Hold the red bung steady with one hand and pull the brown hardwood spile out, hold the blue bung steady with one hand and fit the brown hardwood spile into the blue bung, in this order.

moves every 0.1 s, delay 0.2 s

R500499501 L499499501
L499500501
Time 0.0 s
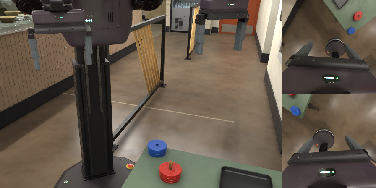C523 R455547403500600500407500464110e389462438 L552540416500600500407500463110e549463493

L500503502
Re503504501 L500506502e499508497
Re503507502 L499508501e497512497
Re503508503 L499510501e497514496
Re504508504 L500512501e498515497
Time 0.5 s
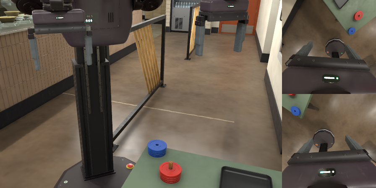C523 R455547403500600500407500464110e389464438 L552542416500600500407500464110e550466493

Re505510504 L500515502e498517497
R499498502e505511505 L500516502e498519497
Re505512506 L499518502e498521496
Re506513506 L499520501e498522496
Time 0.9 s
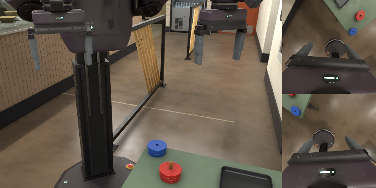C523 R455547403500600500407500464110e389468441 L552548416500600500407500464110e549472493

Re507513506 L499520501e498522496
Re508512506 L500520501e498522496
Re508513506 L500520502e499522497
Re509513506 L500520502e499522497
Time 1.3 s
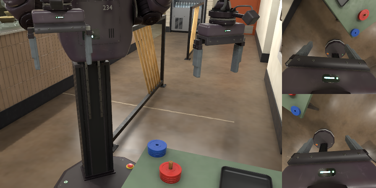C523 R454546403500600500407500464110e391473444 L552557416500600500407500464110e549481492

R500500501e510512507 L499519501e498521497
Re511511508 L499518501e497521496
Re511509510 L499516501e497520497
Re511507510 L499514501e498517497
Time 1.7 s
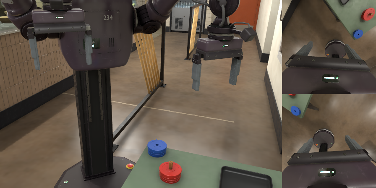C523 R455547403500600500407500464110e393478448 L552567416500600500407500464110e549490492

Re510506508 L500512501e498515497
Re509506506 L500510502e498512497
R499501501 L499507502e498509497
L499504501e498506496
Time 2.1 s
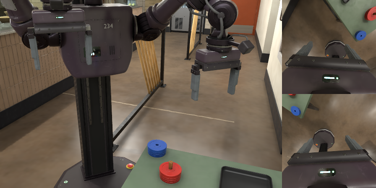C523 R455546403500600500407500464110e396481452 L552573416500600500407500464110e549496493

hold
hold
hold
R508504497498497498460e504501499 L496502493496507501470
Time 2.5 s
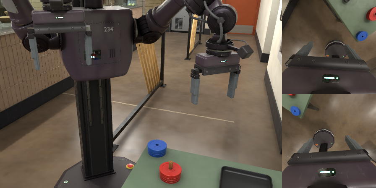C523 R454547403500600500407500464110e397481453 L552574416500600500407500464110e549497492

R516508493497493496460e504503496 L492503486492513503500
R521511490496490495460 L491503483491515504500
R524512488495489494500 L491503483491516504500
R525513487494489494500 L490503482491516503500e512513499
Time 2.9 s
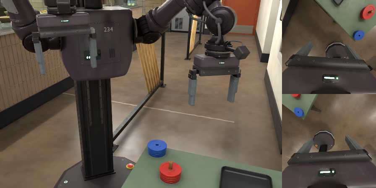C523 R460550400505600497411503455110e397483451 L549575411496600491402494479109e552499494

R525513487494489494460 L490503483490515503500e514517497
R526513487494488493460 L490503484490515504500e512517497
R526513487495488493460 L490503484491515504500e508514497
R526512487495488493467 L490502483491515503500
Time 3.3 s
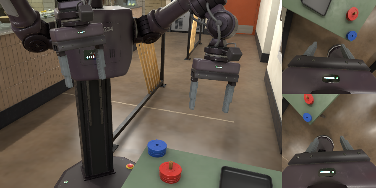C523 R472556394515598490420506440059e398487446 L545577403487597480401488504080e557504494

R526512487494488493500 L490502483491516503500
R525512488494489494500 L490503484491516504500
R525512488494489494500 L489503485490515504500
R526512488494488493500 L490502484490515504500
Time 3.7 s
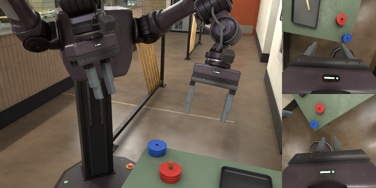C523 R484562388526596486433507426026e401491441 L541579395476593472406485530080e559508493

R526513488495488493500 L490502484491515503500
R525513488495489494500 L489502484491515503500
R525512488494489494500 L489502485491515504500
R525511488494488493500 L489502485491516504500
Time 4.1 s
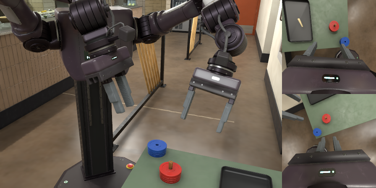C523 R496568382537592485448507415026e405497436 L537580387464587466416486553080e560513490

R525512488495488493500 L489503486490516503500
R524514489495489494500 L488505487490515503500
R523516491494489494500 L489506488491515504500
R521518492495490494500 L489508489491515504500
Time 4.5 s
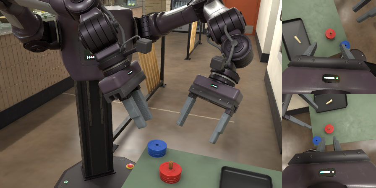C523 R507573376548586485465504407026e410503431 L532582380451580464432491573080e559518486

R518521493496491495500 L488510491491515503500
R513521496 L488513493492513503500
R508519499499499498500 L489515495494510503500
R505512500e509508497 L491514497496506501500
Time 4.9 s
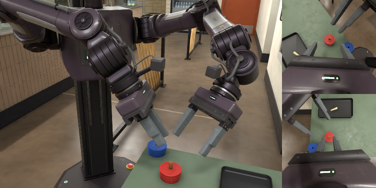C523 R515583373555582487477500403026e414511427 L527587376439572467451498587080e557525481

R502507501 L492511498
L496505500
hold
L499499501
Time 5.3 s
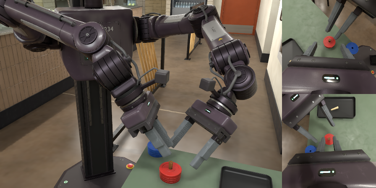C523 R517587372556582486477500403026e416512427 L524592374437571468456500590080e555528478

hold
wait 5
R498499502 L499499503
hold
hold
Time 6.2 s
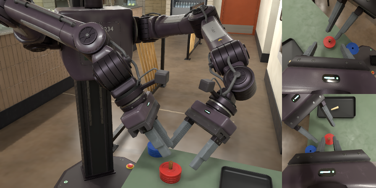C523 R517587373556582486477500403026e415512427 L524592374437571468455500589080e555528478

hold
R501506500 L494506499
R503514500e507517494 L488513497
R503518500 L485517495
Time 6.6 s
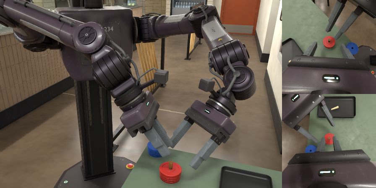C523 R517587373556582486477500403026e416513426 L524592374437571468455500589080e555529478

R502517499 L485516495
R502513500 L487513497
R502509501 L491509498
R501504501 L495504500
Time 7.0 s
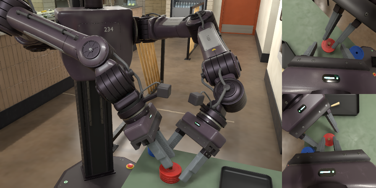C523 R519595372556582487477500403026e417519424 L518600372437571468455500590080e552533475

hold
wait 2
R499499501500500500474 L499500501500500500460
L499500501500500500460
L499499502500500500460
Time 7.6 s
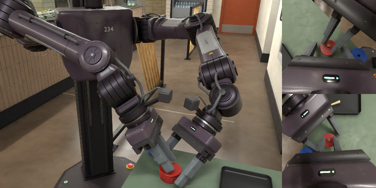C523 R519596372556582486477500403026e418519424 L517601371437571468455500589080e552534474

hold
L500499502500500500460
L499499502500500500460
L499500502500500500490
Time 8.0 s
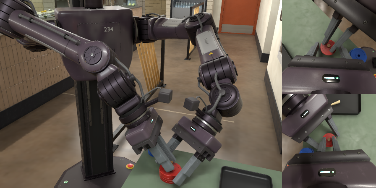C523 R519596372556582487477500403009e418519424 L517601371437571468455500589053e552534474

L499500502500500500490
L499501502500500500490
L499504502
R499498500500496500500 L499506502
R499497501500488500500
R500496501499483500500
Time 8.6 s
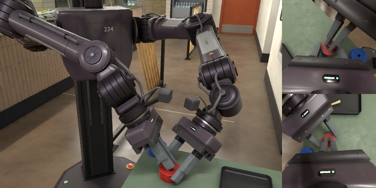C523 R519596372556582487477500403009e418520424 L517601371437570467455501589050e552534475

R500495501499481500500
R500495501500481499500
R500495502500481499500
hold
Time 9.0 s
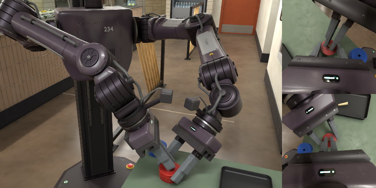C523 R519596372557582502503500400009e422522424 L517601371436570467455501589050e552534475

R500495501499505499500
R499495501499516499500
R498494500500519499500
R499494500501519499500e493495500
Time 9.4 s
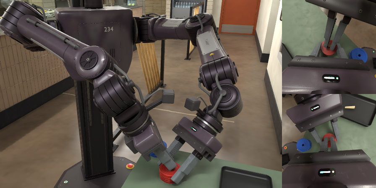C523 R519596372557582504508500400009e421522424 L517601371436570467456501590050e552534475

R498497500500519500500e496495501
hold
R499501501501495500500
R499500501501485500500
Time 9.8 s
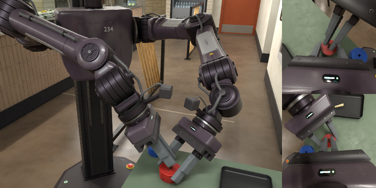C523 R519594372557582489481499402011e418519425 L517601371437570467455502589050e552535475

R499499501500481500500
R499498501499487500500
R499497501499498500500
R499495501500507500500
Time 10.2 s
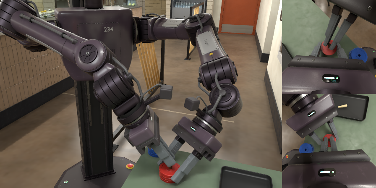C523 R519594372558582502502500400008e421521424 L517601371436570467455501589050e552535475

R499491500500512500500
R499487500500515500500
R498488500500515500500
R499490500500511500500 L499504502
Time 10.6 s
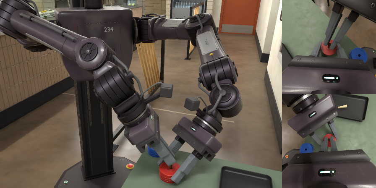C523 R519591372557582494490500400008e418518425 L517601371436570467455501589050e552535475

R500493501500506500500 L499501502
R499497501 L499499502
R499498501
hold
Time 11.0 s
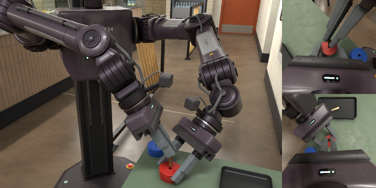C523 R519588372556582486476500403008e417516425 L517601371437570468455501589050e552534474

hold
hold
hold
L499499501500500500530
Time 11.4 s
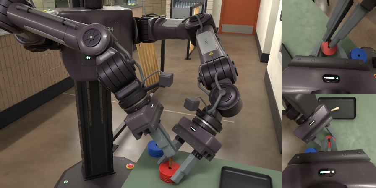C523 R519588372556582486476500403008e417516425 L517601371437570468455500589050e552534474

hold
hold
hold
hold
hold
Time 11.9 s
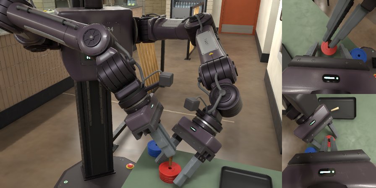C523 R519588372556582486477500403008e417516425 L516601371437570468455500589080e552534474

R499498501 L500498502
R499490502e504495503 L504490504
R498482506 L507481508
R495483519 L505476518e513482514
R491489532 L500479529
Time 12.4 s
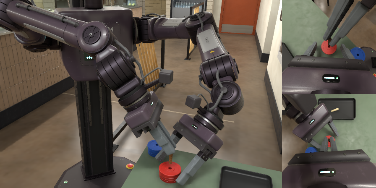C523 R519584373556582486477500403008e416513427 L518597372437570468455500589080e553532476

R489494539 L494487539
R488497540 L489495543
R490499535e486493503 L489499540
R492501528e491494503 L491500533
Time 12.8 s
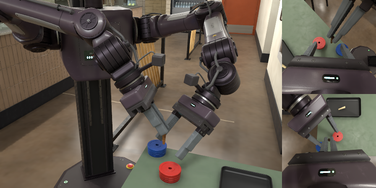C523 R515581388556582486476499403008e406509428 L516591388437570468455501589080e565524490

R494503519 L493504522
R497505510 L496506512
R498504503 L498505505
L499501502
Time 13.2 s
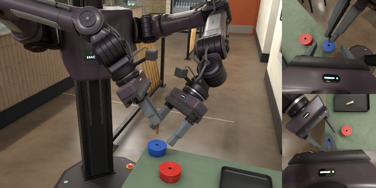C523 R513582397556582486476500403008e403507429 L514593398437570468455500589080e570524497

hold
R499499502
L499499501
hold
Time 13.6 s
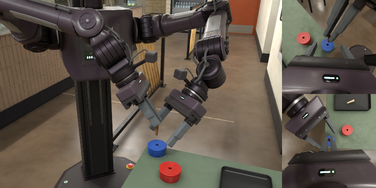C523 R512583397556582486477500403008e402507428 L514593398437570468455500589080e570524497

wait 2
R500505500 L495509497
R500510500 L492517494
R500511500 L491519494
R500508500 L493514496
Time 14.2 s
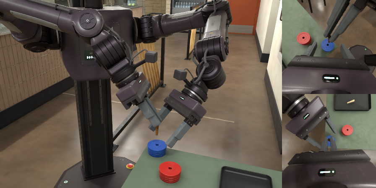C523 R513584397556582486477500403008e403508428 L513596397437570468455500589080e569526495

R500503501 L496507499
hold
L499499501
hold
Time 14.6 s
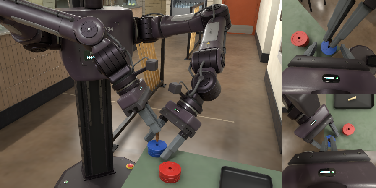C523 R513587396556582486477500403008e403510427 L511601395437570468455500589080e568528493

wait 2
L499499501500500500460
L499499501500500500460
L499499501500500500460
hold
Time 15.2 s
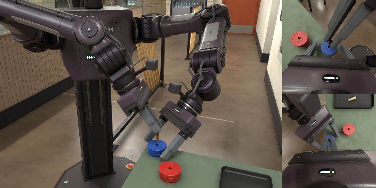C523 R513587397556582486477500403008e404510427 L510601395437570468455500589080e568528493

L500499501500500500460
L500499501500500500460
L499499501500500500490
L499499501500500500490
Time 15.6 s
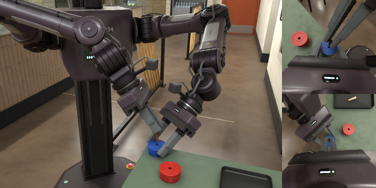C523 R513587397556582486477500403008e404510427 L510601395436570468455500589050e568528493

L499501501500500500490
L499503501
hold
L500504501
Le497499496
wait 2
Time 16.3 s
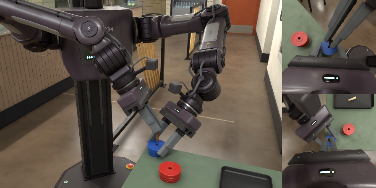C523 R513587397556582486477500403008e404510427 L510601395436570468455500589050e568528492

hold
R499503499
R499507498
R499508499
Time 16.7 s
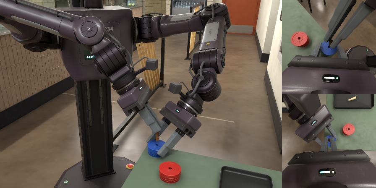C523 R513587397556582486477500403008e404510427 L510601395436570468455500590050e568528492

R499507500
R499507501
R500509501
R500508500
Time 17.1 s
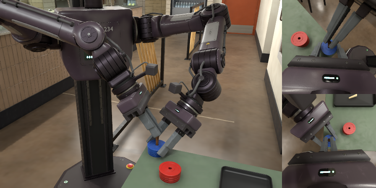C523 R513591396556582486477500403008e404512426 L510601395436570468455500590050e568528492

R499506500
R499504500
hold
hold
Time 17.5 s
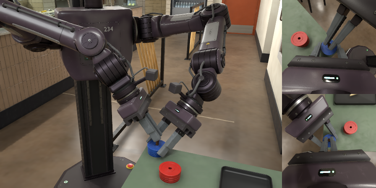C523 R513594396556581486477500403008e404513425 L510601395436570468455500590050e568528492

R499502500500500501511
R499501500
hold
hold
hold
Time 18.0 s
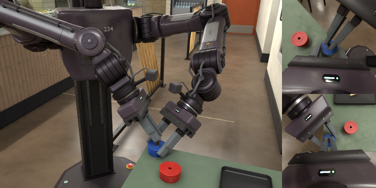C523 R513594396556582486477500403008e404513425 L510601395436570468455500590050e568528492

R500498501
R501491501e503494503
R502485501
R501488501
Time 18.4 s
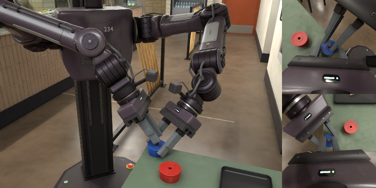C523 R513593396556582486477500403019e405512426 L510601395436570468455500590050e568528492

hold
hold
hold
hold
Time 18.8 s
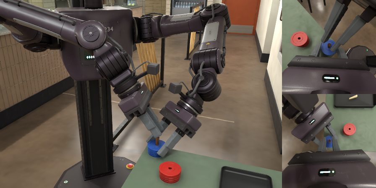C523 R514590396556582486477500403019e405510427 L510601395436570468456500590050e568528492

hold
R500500500
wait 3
R499500500500500500481
hold
hold
R500499501
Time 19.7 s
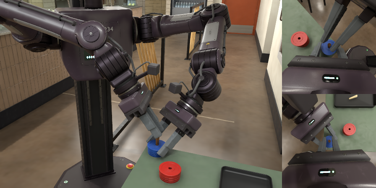C523 R514590396556582486477500403017e405511427 L510601395436570468456500590050e568528492

hold
hold
R499501500
R499505500
R499508500
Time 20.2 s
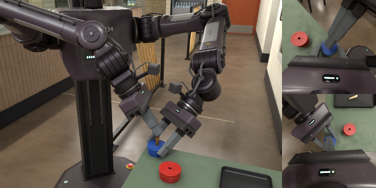C523 R514590396556582486477500403000e405511427 L510601395436570468456500590050e568528492

R499508501
R499510501
R499512501
R498513501
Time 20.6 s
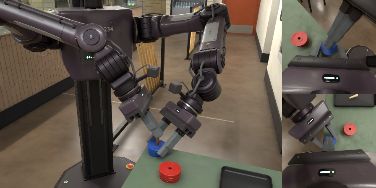C523 R514592396556581486477499403000e405512426 L510601395436570468456500590050e568528492

R498514501
R498513501501500501500
hold
R498509501
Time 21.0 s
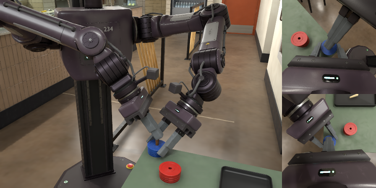C523 R514593396557581486477499403000e405513425 L510601395436570468455500590050e568528492

R498502501
R498496501
R499491501e503493503
R500489501
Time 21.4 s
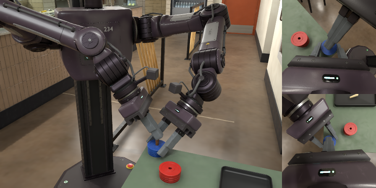C523 R514593396556582486477500403000e405513426 L510601395436570468455500590050e568528492

hold
hold
hold
R499500500500500500522
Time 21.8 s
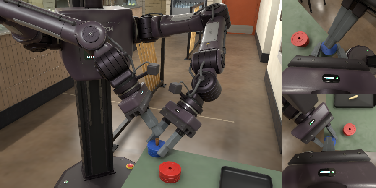C523 R514590396556582486477500403000e405511427 L510601395436570468456500590050e568528492

hold
hold
hold
hold
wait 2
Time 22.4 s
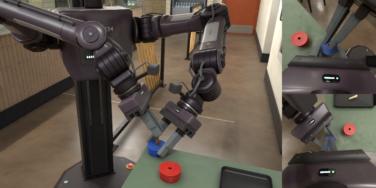C523 R514590396556582487477500403022e405511427 L510601395436570468456500590050e568528492

hold
R499503501
R498511501
R497515501
R497514501
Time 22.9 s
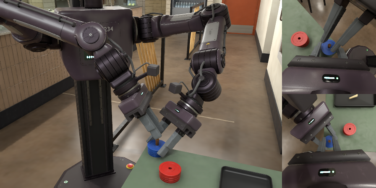C523 R514592396556582486477500403022e405512426 L510601395436570468456500590050e568528492

R498509501
hold
hold
hold
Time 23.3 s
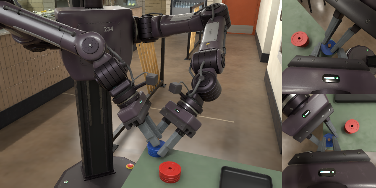C523 R513596396556582486477500403022e405514425 L510601395436570468456500590050e568528492

R499500501500500500478
hold
hold
hold
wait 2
